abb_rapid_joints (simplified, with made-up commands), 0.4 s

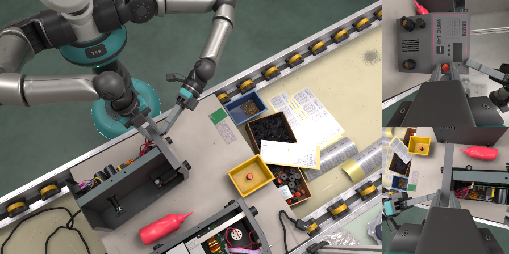R joints 123 15 -102 95 -75 66 -113, 432 85 305, 33 26 -91, 25 -95 -19, 21. L joints 17 78 -27 127 123 -18 42, 411 121 249, 55 -80 -22, 14 -17 98, 21. Torso joints 140. Camera 748 79 1179, -32 12 -94, 36 93 0
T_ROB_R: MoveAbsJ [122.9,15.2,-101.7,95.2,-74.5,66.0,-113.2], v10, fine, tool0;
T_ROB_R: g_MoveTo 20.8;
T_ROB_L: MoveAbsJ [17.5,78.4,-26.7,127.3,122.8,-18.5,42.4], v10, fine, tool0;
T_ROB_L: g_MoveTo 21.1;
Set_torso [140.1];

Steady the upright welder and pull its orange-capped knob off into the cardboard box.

T_ROB_R: MoveAbsJ [123.0,15.6,-102.0,95.4,-74.8,66.3,-113.6], v10, fine, tool0;
T_ROB_R: g_MoveTo 0.0;
T_ROB_L: MoveAbsJ [13.4,79.4,-22.4,127.2,127.6,-18.8,38.1], v50, fine, tool0;
T_ROB_L: g_MoveTo 0.0;
